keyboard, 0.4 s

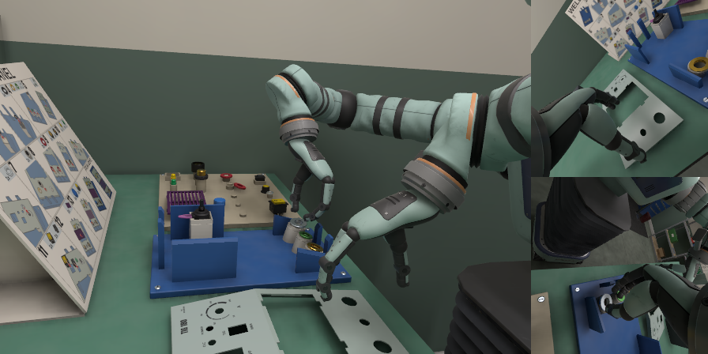R 79 240 609, -26 96 -7, 70 14 -71, 20, tips 13 23 105, 20 56 105, 5 56 105. L 127 235 386, 1 100 0, 97 0 24, 81, tips 13 9 103, 18 -88 104, 3 -89 105. Base. Camera 294, 2 29 96, 100 -7 0

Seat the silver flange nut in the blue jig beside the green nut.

R> a1 f7 w1 x13 thumb 2 11 -3 index -1 -5 -1 middle 0 -6 -1
